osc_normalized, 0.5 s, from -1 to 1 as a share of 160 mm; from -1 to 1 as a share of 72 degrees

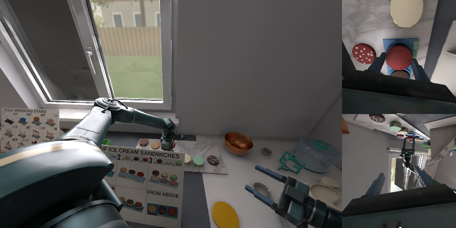R 477 -26 210, 19 97 -16, -94 14 -30, 80. L 477 381 53, 1 0 -100, -94 -33 -1, 69. Base. Head 39 30. Camera 99 57 617, 67 54 -50, 63 -78 0

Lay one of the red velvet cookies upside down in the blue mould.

[0.000, 0.000, 0.000, 0.000, 0.000, 0.000, -0.45, -0.001, -0.004, -0.086, 0.000, 0.000, 0.000, -0.45, 0.000, 0.000, 0.000, 0.000, 0.000]
